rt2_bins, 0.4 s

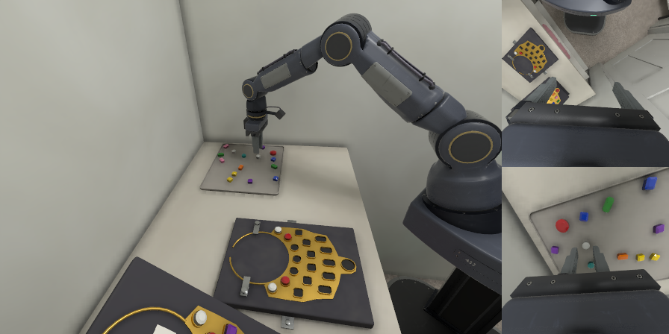R 204 -735 49, 0 0 -100, 87 50 0, 29. L 376 31 467, 0 0 -100, 0 100 0, 110. Base. Camera 722 -117 518, -50 -65 -57, -77 64 -5

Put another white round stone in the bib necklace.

0 128 128 125 128 128 128 189 128 128 128 128 128 128 0 128 128 128
